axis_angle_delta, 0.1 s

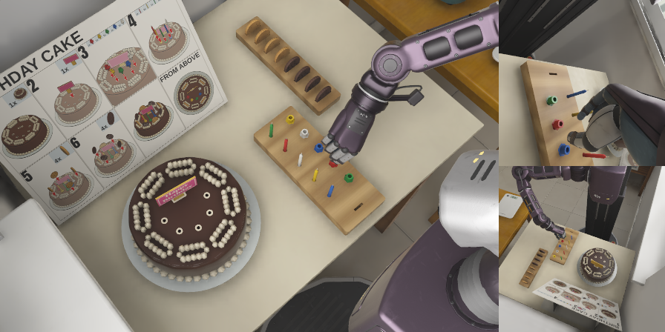R 326 -203 75, 27 16 -95, -43 90 3, 11, tips 13 22 105, 13 56 105, 5 36 62, -9 34 56, -18 33 51. Base. Camera 140 213 991, 28 -28 -92, -72 -70 -1

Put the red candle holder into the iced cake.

position: 0.0 0.1 -0.3; gripper: 1.1; thumb: 0.0 0.0 0.0; index: 0.0 0.0 0.0; middle: 0.0 0.0 0.0; ring: 0.0 0.0 -0.1; little: 0.0 0.0 -0.1
base: 0.0 0.0 0.0
